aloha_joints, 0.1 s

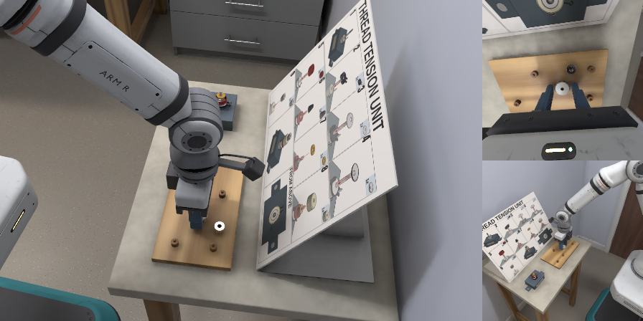R joints -21 24 115 0 40 15, 498 166 32, 0 1 -100, 10 -100 0, 37. Torso joints 453. Camera 630 -259 718, -10 62 -78, 98 21 5
[-0.360, 0.423, 2.013, 0.006, 0.701, 0.257, 0.34, 0.453]

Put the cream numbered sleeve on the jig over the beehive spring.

[-0.360, 0.431, 2.015, 0.006, 0.690, 0.257, 0.34, 0.453]
